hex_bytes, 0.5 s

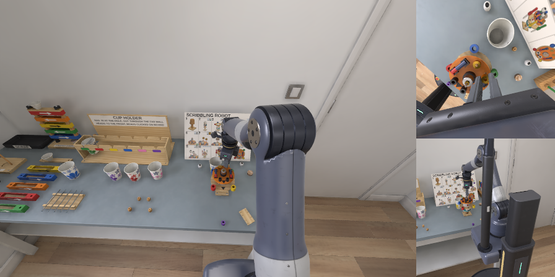R 93 592 511, 0 100 0, 37 0 93, 17. Base. Camera 1528, 0 65 76, 100 0 0

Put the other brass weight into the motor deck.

80F7FD858800800800FFF800800800
